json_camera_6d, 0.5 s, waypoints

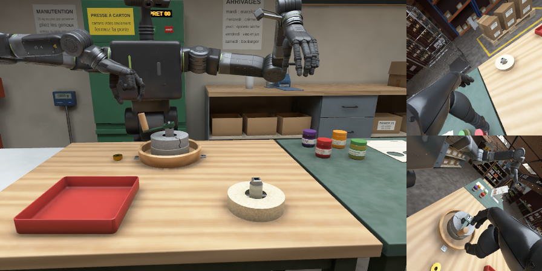R -243 -121 864, 18 94 27, 97 -22 12, 44, tips 15 17 125, 24 76 125, 6 76 125, -10 40 66, -21 39 59. L 268 -193 786, 0 96 27, -11 -27 96, 96, tips 15 12 123, 21 -106 124, 4 -106 125, -13 -107 122, -28 -104 102. Camera 326, 0 -96 -27
{"right": {"position": [-0.243, -0.121, 0.864], "rotation": [-0.175, -0.242, 0.954, 0.968, -0.222, 0.121], "gripper": 0.044, "thumb": [0.015, 0.017, 0.125], "index": [0.024, 0.076, 0.125], "middle": [0.006, 0.076, 0.125], "ring": [-0.010, 0.040, 0.066], "little": [-0.021, 0.039, 0.059]}, "left": {"position": [0.268, -0.193, 0.786], "rotation": [-0.993, 0.034, -0.109, -0.114, -0.268, 0.957], "gripper": 0.096, "thumb": [0.015, 0.012, 0.123], "index": [0.021, -0.106, 0.124], "middle": [0.004, -0.106, 0.125], "ring": [-0.013, -0.107, 0.122], "little": [-0.028, -0.104, 0.102]}}

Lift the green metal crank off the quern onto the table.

{"right": {"position": [-0.208, -0.067, 0.886], "rotation": [-0.041, -0.245, 0.969, 0.974, -0.225, -0.016], "gripper": 0.044, "thumb": [0.015, 0.016, 0.125], "index": [0.024, 0.076, 0.125], "middle": [0.006, 0.076, 0.125], "ring": [-0.010, 0.040, 0.065], "little": [-0.021, 0.039, 0.060]}, "left": {"position": [0.269, -0.193, 0.785], "rotation": [-0.993, 0.034, -0.110, -0.115, -0.270, 0.956], "gripper": 0.096, "thumb": [0.015, 0.012, 0.123], "index": [0.021, -0.106, 0.124], "middle": [0.004, -0.106, 0.125], "ring": [-0.013, -0.107, 0.122], "little": [-0.028, -0.104, 0.102]}}
